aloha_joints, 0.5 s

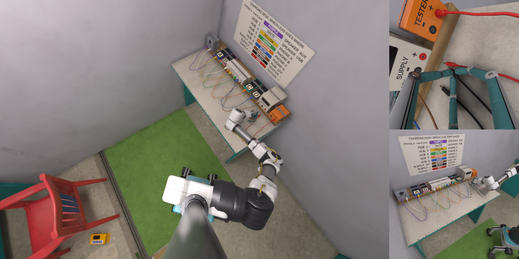R joints 43 28 -74 76 3 -88 -69, 684 -328 11, 45 -62 -64, -38 52 -77, 8, tips 0 -9 199, 11 3 199, -10 3 199. Torso joints 488. Base. Camera 29 -1 1141, 35 10 -93, 24 -97 -1
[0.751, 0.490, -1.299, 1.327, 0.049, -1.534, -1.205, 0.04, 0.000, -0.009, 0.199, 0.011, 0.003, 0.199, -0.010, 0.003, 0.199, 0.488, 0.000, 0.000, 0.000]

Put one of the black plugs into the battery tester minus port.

[0.760, 0.514, -1.281, 1.406, 0.059, -1.594, -1.227, 0.00, 0.000, -0.006, 0.198, 0.005, 0.003, 0.197, -0.005, 0.003, 0.197, 0.488, 0.000, 0.000, 0.000]
